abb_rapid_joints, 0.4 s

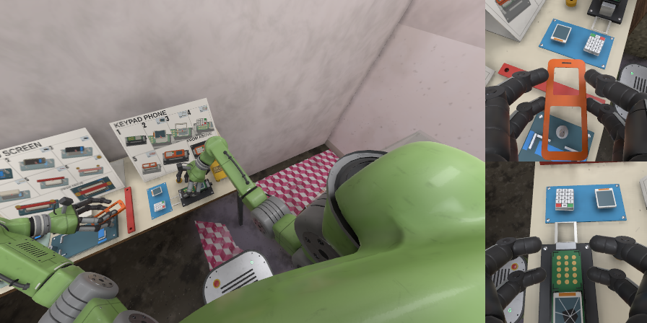R joints -11 -13 64 54 80 -113 56, 495 56 82, 1 70 -72, 100 -1 0, 45, tips 18 -30 131, 18 30 130, -18 30 130, -18 -30 131. L joints 39 2 58 46 110 -152 61, 509 330 110, 24 -65 -72, -94 -34 0, 37, tips 18 27 147, 18 -27 147, -18 -29 147, -18 29 147. Torso joints 699. Base. Camera 98 -31 716, 52 -26 -81, -45 -89 0
T_ROB_R: MoveAbsJ [-10.7,-13.4,63.6,54.3,80.3,-113.3,55.5], vmax, fine, tool0;
T_ROB_R: g_MoveTo 44.7;
T_ROB_R: Set_thumb [18.4,-30.4,130.8];
T_ROB_R: Set_index [18.4,30.3,130.4];
T_ROB_R: Set_middle [-18.4,29.7,130.4];
T_ROB_R: Set_ring [-18.4,-29.7,130.6];
T_ROB_L: MoveAbsJ [38.8,1.7,58.0,46.3,110.0,-152.3,61.2], vmax, fine, tool0;
T_ROB_L: g_MoveTo 37.5;
T_ROB_L: Set_thumb [18.4,26.8,146.8];
T_ROB_L: Set_index [18.4,-26.7,146.7];
T_ROB_L: Set_middle [-18.4,-28.7,146.8];
T_ROB_L: Set_ring [-18.4,28.7,146.8];
Set_torso [699.2];
Set_base [0.0,0.0,0.0];

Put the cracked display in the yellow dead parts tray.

T_ROB_R: MoveAbsJ [-4.9,-14.8,65.7,53.3,84.9,-119.8,54.0], vmax, fine, tool0;
T_ROB_R: g_MoveTo 44.9;
T_ROB_R: Set_thumb [18.4,-30.3,130.8];
T_ROB_R: Set_index [18.4,30.6,130.5];
T_ROB_R: Set_middle [-18.4,30.0,130.5];
T_ROB_R: Set_ring [-18.4,-29.9,130.7];
T_ROB_L: g_MoveTo 37.8;
T_ROB_L: Set_thumb [18.4,27.1,146.6];
T_ROB_L: Set_index [18.4,-26.5,146.7];
T_ROB_L: Set_middle [-18.4,9.3,130.8];
T_ROB_L: Set_ring [-18.4,-9.2,130.8];
Set_base [-0.1,0.1,0.0];
